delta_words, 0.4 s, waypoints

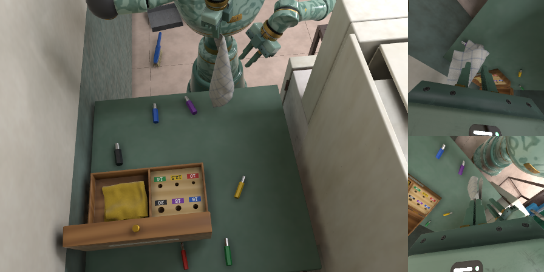R 21 843 847, 1 100 6, 44 -6 90, 2. L 120 984 859, -54 83 -15, 57 23 -79, 24. Base. Camera 2086, -2 87 50, 100 2 0

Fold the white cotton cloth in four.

R up 1 near 3 cw 18 close 2 L left 12 up 7 tipaway 3 ccw 5 tipright 2 B500500500
